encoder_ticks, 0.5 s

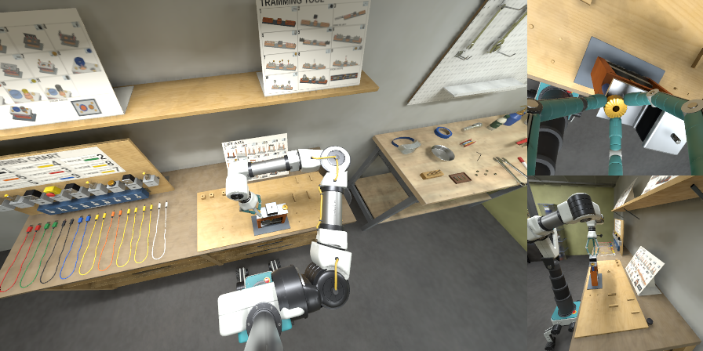R joints 111 25 -103 112 -76 93 -1, 373 -57 228, 0 -24 -97, -10 -97 24, 23, tips 0 -17 198, 16 9 199, -15 9 199. Torso joints 423. Base. Camera 53 -20 1075, 53 -11 -84, -21 -98 0
3311,2334,871,3323,1184,3107,2039,23,0,-17,198,16,9,199,-15,9,199,423,0,0,2048

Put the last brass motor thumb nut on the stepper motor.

3366,2323,809,3325,1214,3055,2849,7,0,-10,196,5,2,195,-3,0,194,423,0,0,2048
